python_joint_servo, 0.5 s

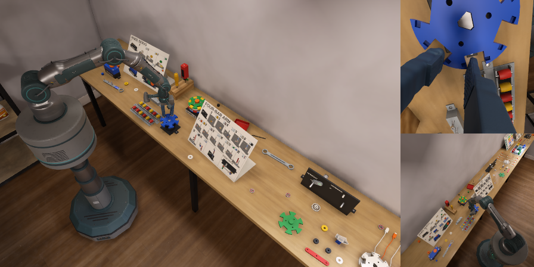R joints 76 72 75 1 37 -82, 183 -599 896, -1 8 -100, -9 99 8, 35. Torso joints 427. Base. Camera -1134 -637 2235, 64 -10 -77, -16 -99 -1
arm.servo_j([1.325, 1.256, 1.317, 0.017, 0.642, -1.434])
arm.gripper.move(0.035)
torso.move(0.427)
base.move(0.000, 0.000, 0.000)

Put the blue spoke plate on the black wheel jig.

arm.servo_j([1.325, 1.304, 1.281, 0.017, 0.629, -1.432])
arm.gripper.move(0.000)
